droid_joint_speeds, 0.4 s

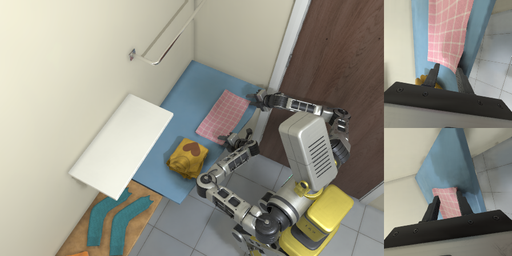R joints 30 61 -35 106 38 -51 -54, 556 -330 36, 77 5 -64, -63 -4 -77, 40. L joints 77 7 -98 101 26 -93 11, 488 -37 36, 77 5 -64, -64 -4 -77, 40. Torso joints 327. Base. Camera 16 639 1554, 36 -35 -86, -70 -71 0

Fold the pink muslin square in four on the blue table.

[0.27, 0.03, -0.03, 0.01, 0.43, -0.46, -0.19, 0.63, 0.05, 0.03, 0.24, 0.04, 0.41, -0.08, -0.18, 0.64, 0.000, 0.000, 0.000, 0.000]
